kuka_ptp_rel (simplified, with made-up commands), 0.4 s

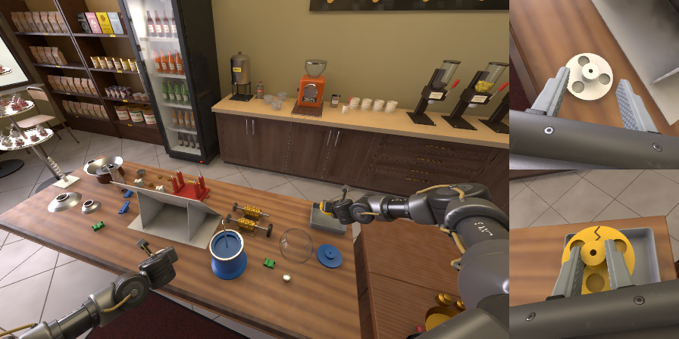R joints 62 57 -106 77 -5 -39 -60, 622 -568 124, 68 -35 -64, -46 -89 0, 26. L joints 43 25 -80 85 2 -72 -89, 627 186 100, 70 22 -68, 30 -95 0, 56. Torso joints 887. Base. Camera 133 -29 816, 75 -25 -61, -32 -95 0

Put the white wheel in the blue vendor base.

R: PTP_REL {A1 -1.03, A2 -1.11, A3 0.11, A4 -2.22, A5 0.31, A6 0.56, A7 0.75}
R: GRIP(0.0)
L: PTP_REL {A1 0.02, A2 -0.12, A3 0.01, A4 -0.12, A5 -0.03, A6 -0.03, A7 -0.03}
